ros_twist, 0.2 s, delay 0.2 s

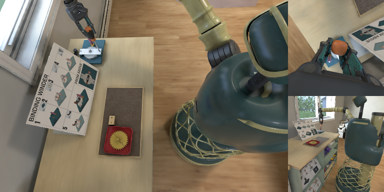R 776 -400 959, -20 23 -95, 72 70 2, 31. Base. Camera 395 270 1668, 8 -37 -93, -100 -2 -8

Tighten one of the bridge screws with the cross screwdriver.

twist: {linear: {x: -0.003, y: 0.000, z: -0.020}, angular: {x: 0.01, y: -0.01, z: -0.31}}
gripper: {position: 0.023}
cmd_vel: {linear: {x: 0.000, y: 0.000}, angular: {z: 0.00}}
